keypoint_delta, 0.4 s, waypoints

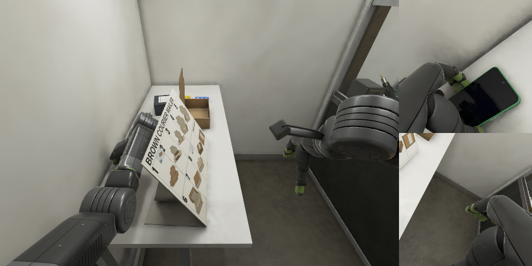R 225 344 316, 0 100 0, 17 0 99, 96, tips 15 -12 123, 21 106 124, 4 106 125, -13 107 122, -28 104 102. L -295 557 560, -1 100 0, 100 1 0, 68, tips 15 -5 124, 24 -88 126, 6 -88 125, -10 -40 66, -21 -39 59. Base. Head 10 34. Camera 571, -1 59 81, 100 1 0

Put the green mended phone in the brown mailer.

R500500500 L500495500484499499518500499t502475498i499513499m500510499r500500496l501499495 B500500500
